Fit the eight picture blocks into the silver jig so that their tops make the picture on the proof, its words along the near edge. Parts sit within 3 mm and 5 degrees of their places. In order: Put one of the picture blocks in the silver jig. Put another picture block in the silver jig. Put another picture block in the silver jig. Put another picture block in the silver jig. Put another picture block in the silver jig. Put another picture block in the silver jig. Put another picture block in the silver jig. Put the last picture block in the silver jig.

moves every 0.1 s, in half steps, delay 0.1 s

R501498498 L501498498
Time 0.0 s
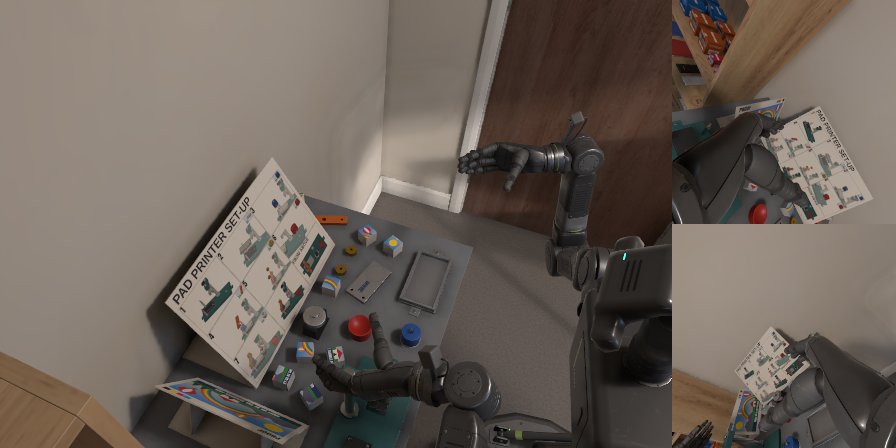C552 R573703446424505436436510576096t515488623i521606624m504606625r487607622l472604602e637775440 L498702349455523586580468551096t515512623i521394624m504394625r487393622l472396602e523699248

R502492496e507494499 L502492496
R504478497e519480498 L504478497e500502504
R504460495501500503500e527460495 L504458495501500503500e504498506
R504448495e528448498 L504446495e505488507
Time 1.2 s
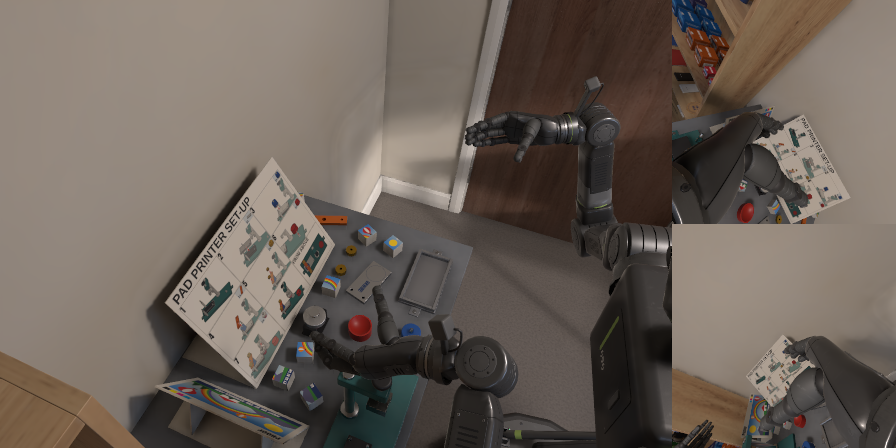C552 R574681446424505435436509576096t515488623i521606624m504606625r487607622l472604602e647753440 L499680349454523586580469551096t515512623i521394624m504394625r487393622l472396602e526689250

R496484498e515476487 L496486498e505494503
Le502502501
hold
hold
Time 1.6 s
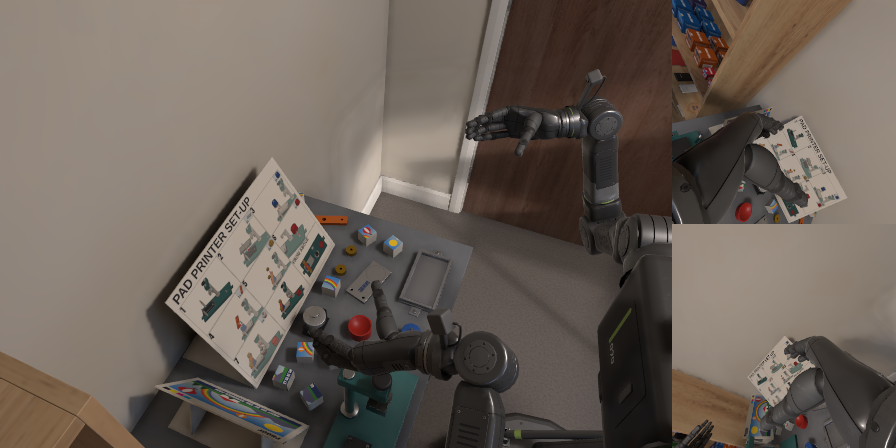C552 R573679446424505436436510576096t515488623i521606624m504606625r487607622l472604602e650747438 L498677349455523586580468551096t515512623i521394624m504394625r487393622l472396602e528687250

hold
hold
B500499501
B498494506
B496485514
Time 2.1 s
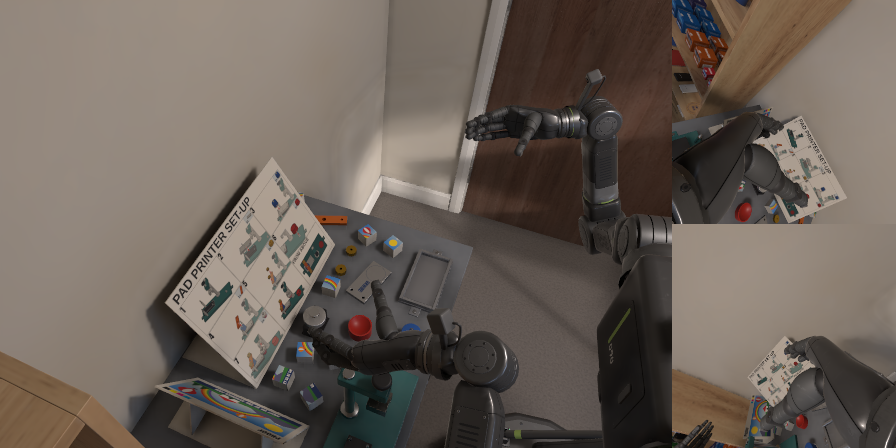C552 R573678446424505435436510576096t515488623i521606624m504606625r487607622l472604602e650747439 L498677349455522586580468551096t515512623i521394624m504394625r487393622l472396602e528687250

B493475523
R505502507498500499500 L505496507498500499500 B491465531
R505502509 B488457539
L502498505 B487449546
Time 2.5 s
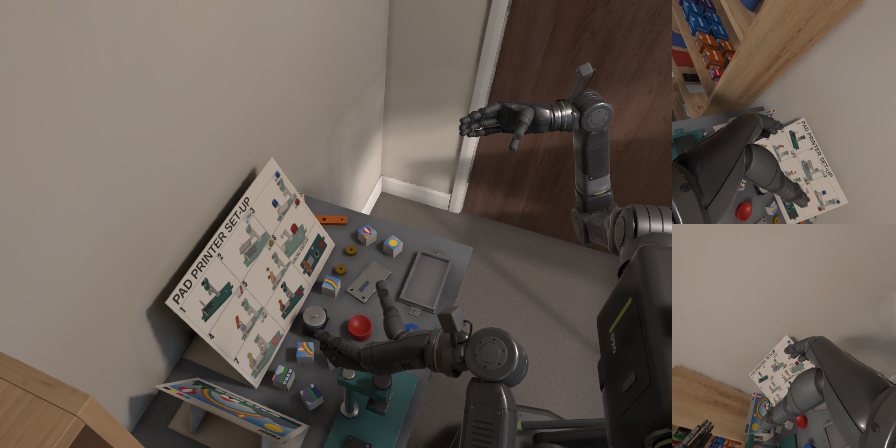C552 R571678450428506431432510572096t515488623i521606624m504606625r487607622l472604602e648747448 L501677349450523583577468555096t515512623i521394624m504394625r487393622l472396602e537687253

B486444551
B485440555
B485437558
B485435559
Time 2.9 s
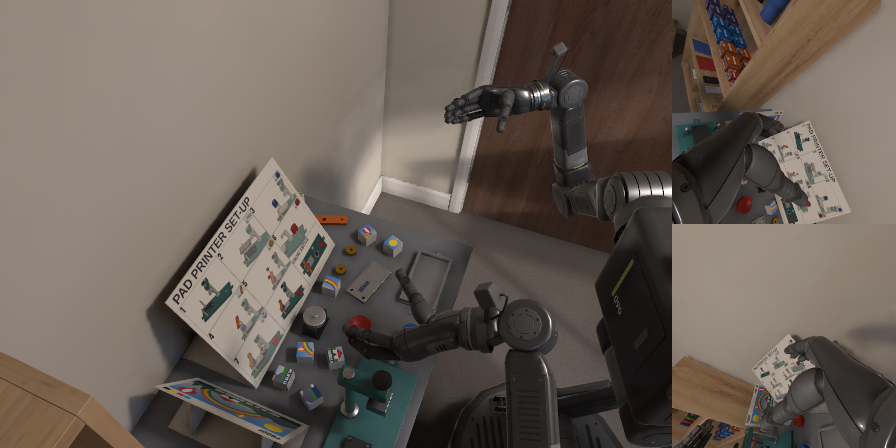C552 R565679462438505421422510562096t515488623i521606624m504606625r487607622l472604602e641747471 L511677352438523575568468566096t515512623i521394624m504394625r487393622l472396602e560687262

L499498502 B485437558
B485439557
B486443553
B487448548
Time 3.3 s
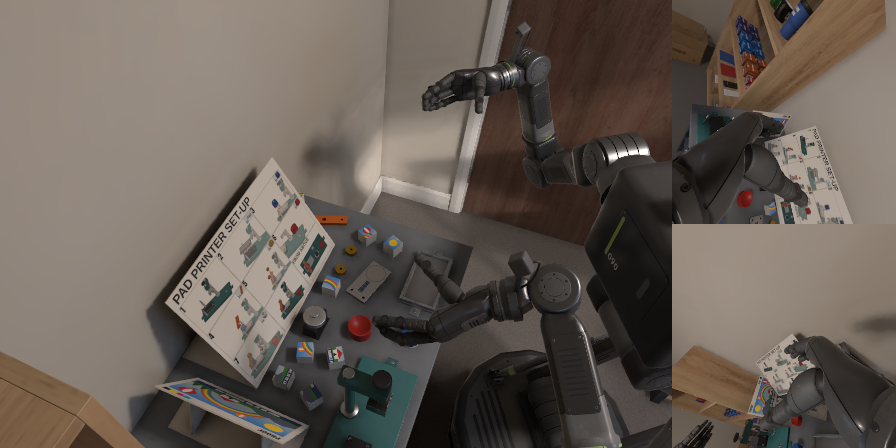C552 R555679476452505412413510548096t515488623i521606624m504606625r487607622l472604602e629747496 L521677358426523564556468576096t515512623i521394624m504394625r487393622l472396602e584687276

B488454541
B490463534
B492472526
B495481517
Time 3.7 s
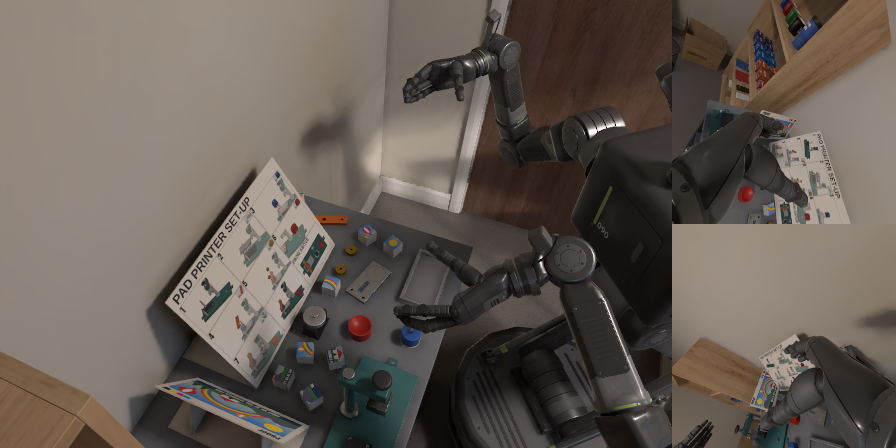C552 R547679484464505407408510537096t515488623i521606624m504606625r487607622l472604602e617747513 L527677363419523554546468583096t515512623i521394624m504394625r487393622l472396602e600687289

B498491508
hold
hold
hold
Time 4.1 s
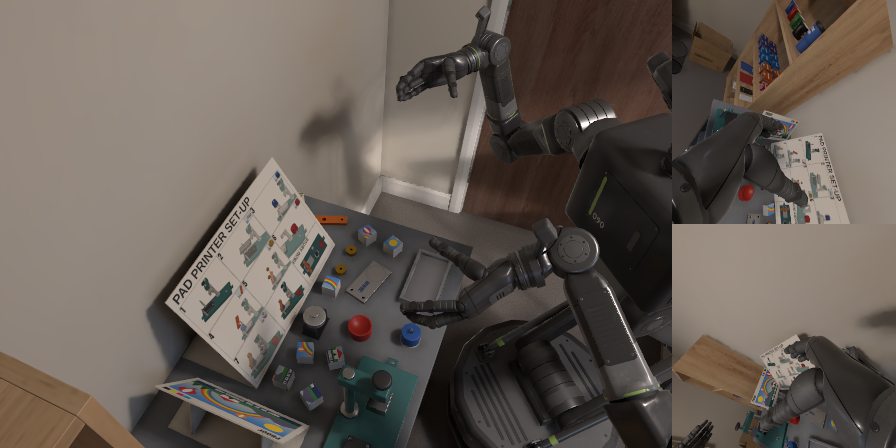C552 R544679485467505406406510534096t515488623i521606624m504606625r487607622l472604602e614747517 L528677364417523552544468584096t515512623i521394624m504394625r487393622l472396602e604687292

hold
hold
hold
hold
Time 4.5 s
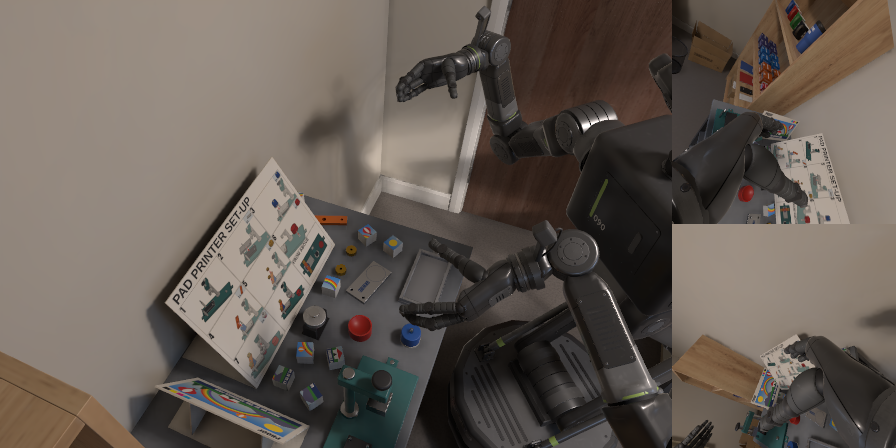C552 R544679485467505406406510534096t515488623i521606624m504606625r487607622l472604602e614747517 L528677363418523552544468584096t515512623i521394624m504394625r487393622l472396602e603686293

hold
hold
Ri498500500m500487500r500495501
Ri496500500m500461491r500472499l501485506
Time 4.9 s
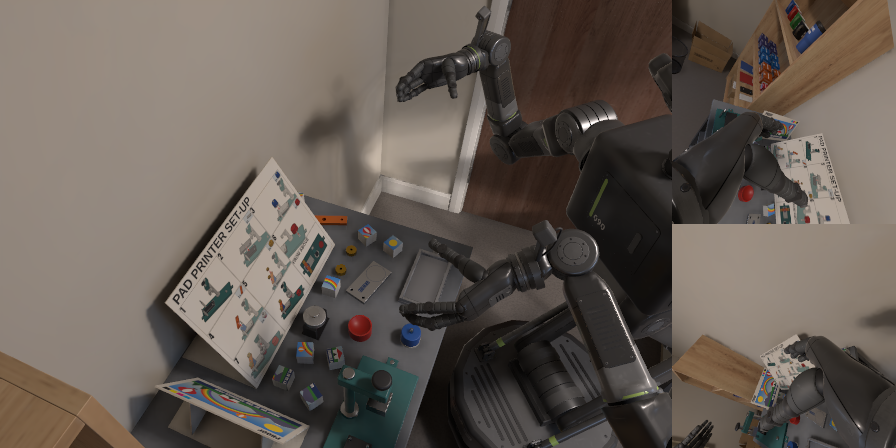C552 R544679485467505406406510534096t515488623i521606624m504606625r487607622l472604602e614747517 L528677363418523552544468584096t515512623i521394624m504394625r487393622l472396602e603686293

Ri495500500m501444468r501440477l505454502
Rm502454454r502442452l507437477
Ri498500500m502477460r505466448l506453454
Rm501494479r503492468l504481457
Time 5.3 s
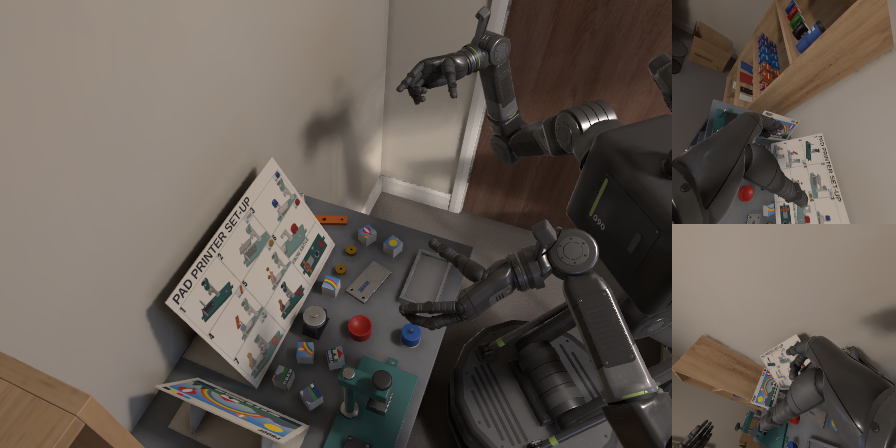C552 R544679485467505406406510534074t515488623i516604624m505550596r488548599l474557603e614747517 L528677363418523552544468584096t515512623i521394624m504394625r487393622l472396602e603686293

Rr500499492l500499479
Rr500500498l501500496
R498504495504504497500t500504501i500496501r499501498l501501498
R494520488513512491500t500510501i500490501
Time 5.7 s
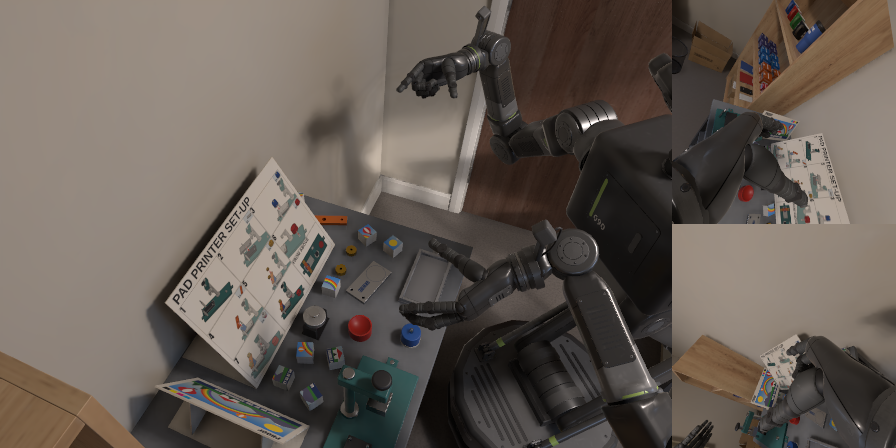C552 R544679485467505406406510534072t515488623i516605624m506544575r490539569l478538562e614747517 L528677363418523552544468584096t515512623i521394624m504394625r487393622l472396602e603686293

R490534484520518485500t500511501i500489501
R486542482524522483500t500513500i500487500r500500499
R481546484527522482500t500512500i500487500
R474550485527522482500t500513500i500487500
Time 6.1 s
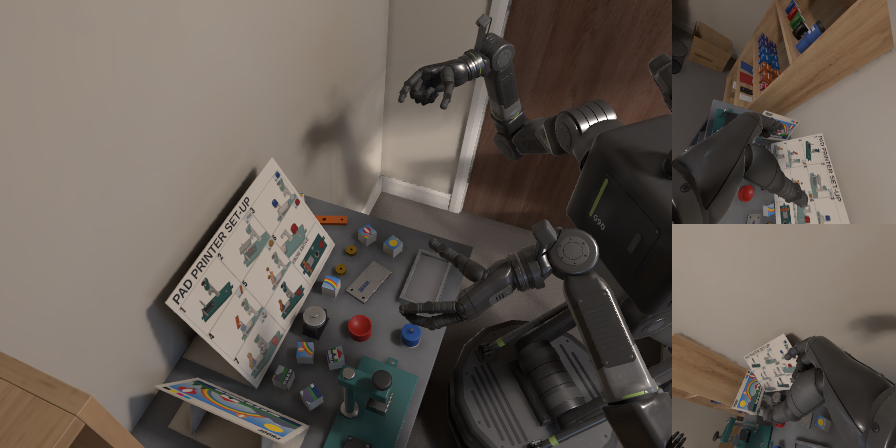C552 R542685483458519411412514545053t515500624i516593625m506544575r490540567l479539560e617745520 L528677363418523552544468584096t515512623i521394624m504394625r487393622l472396602e603686293

R466552488527522482500m500500499l500500499
R455556492527524482500t500501500i500499500
R445560498527524482500t500503500i500499500
R435566502525524481500t500512499i500486499m500500499r500500499l500500499
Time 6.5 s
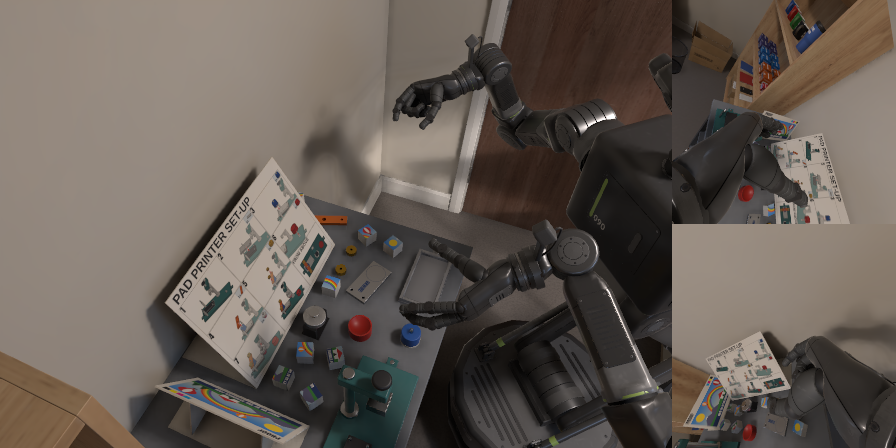C552 R535697482449540424422515561035t515512624i516580625m506544574r490540566l479539559e618739525 L528677363418523552544468584096t515512623i521394624m504394625r487393622l472396602e603686293

R427570505525522481500t499500500i500499500m500500501r500500501l500500501
R421572509524522483500t500499500m500500501r500500501l500500501
R419568512523520484500
R416568513520520485500e448426526
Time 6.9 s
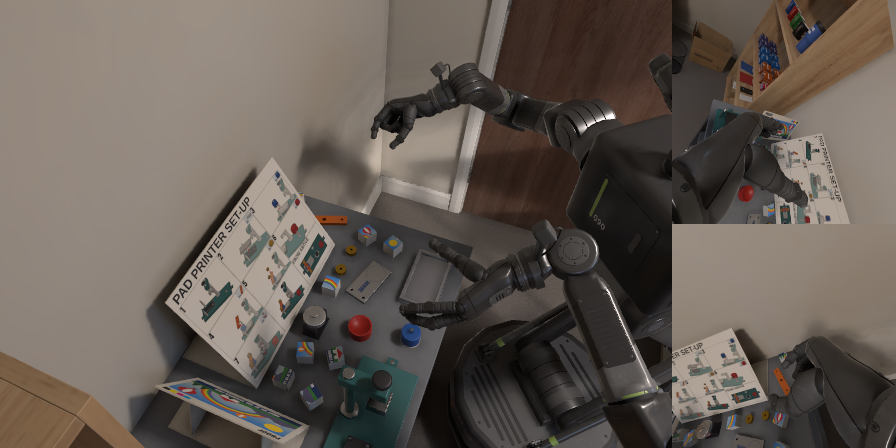C552 R520712483445559441434512574031t515515624i516577625m506544574r490540566l478539560e613729531 L528677363417523552544468584096t515512623i521394624m504394625r487393622l472396602e603686293

R415564515519518487500r500500499e441420521
R419562517519516489500e438428510
R422558518517516488500e434466490
R421560522517516488500e429516464
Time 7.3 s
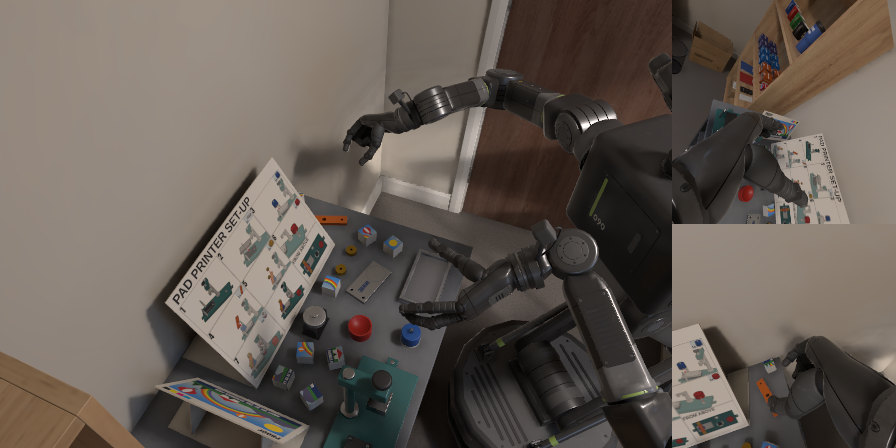C552 R503726487445571457444507583033t515514624i516580625m506544575r490540566l478539560e602715535 L528677363417523552544468584096t515512623i521394624m504394625r487393622l472396602e603686293

R415560519517516488500e427550445
R423556512514512489500
R439544506511510492500
R465524503506506496500
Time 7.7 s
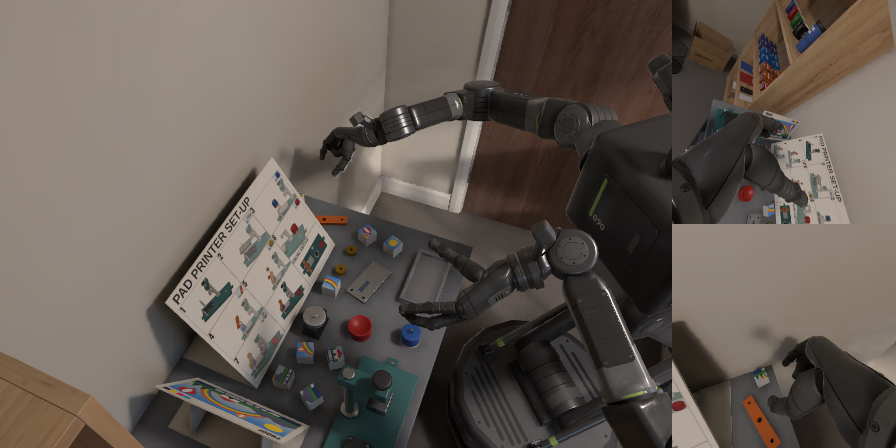C552 R487739492448580471454502589033t515514624i516580625m506544575r490540566l478539560e588721526 L528677363418523552543468584096t515512623i521394624m504394625r487393622l472396602e603687293

hold
hold
R504494497500500500500
R501496498
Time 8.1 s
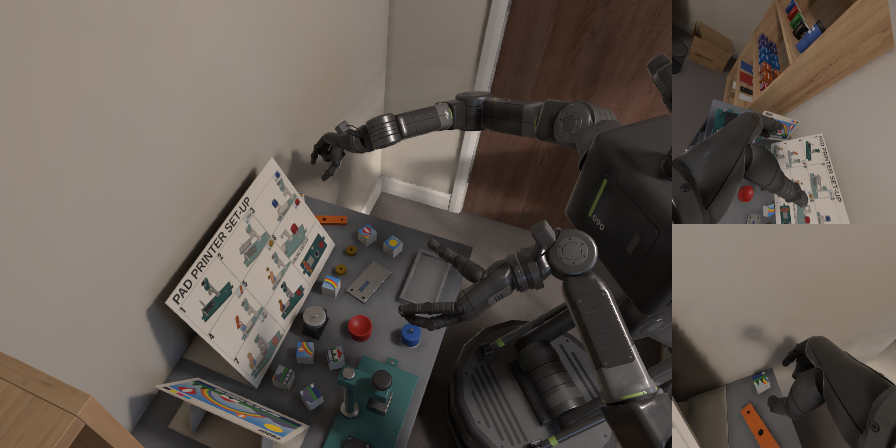C552 R483743493449582475456500590033t515514624i516580625m506544575r490540566l478539560e584723523 L528677363418523552544468584096t515512623i521394624m504394625r487393622l472396602e603686293

hold
R497502496498506504500t500501500i500499500
R493510492497518510500t500509499i500491499m500500499r500500499l501500499
R490518489496528513500t500502500i500498500r500500501l501500500
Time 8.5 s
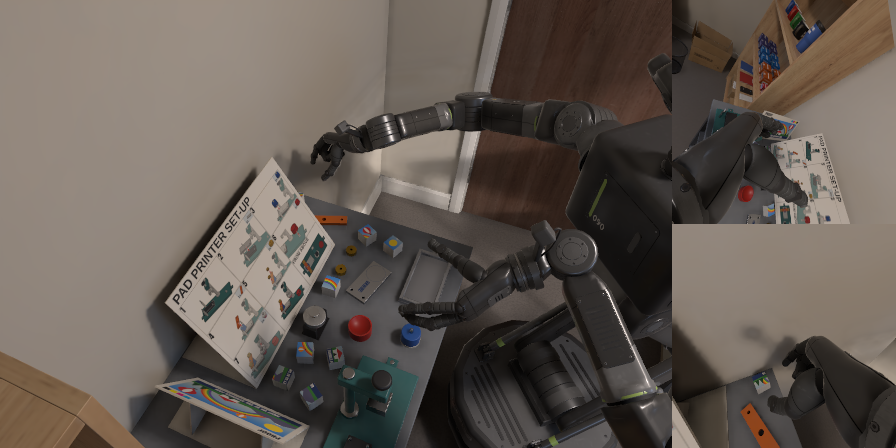C552 R482743493448582475457500590033t515514624i516580625m506544575r490540566l478539560e584724522 L528677363418523552544468584096t515512623i521394624m504394625r487393622l472396602e603686293

R488524488495532515500t500507500i500494500r500501500l500500499
R486526487495532515500t500499501i500502501r500500501l500500501
R488526488497532516500t500499500m500500501l500499500
R489522490498534519500l501500500
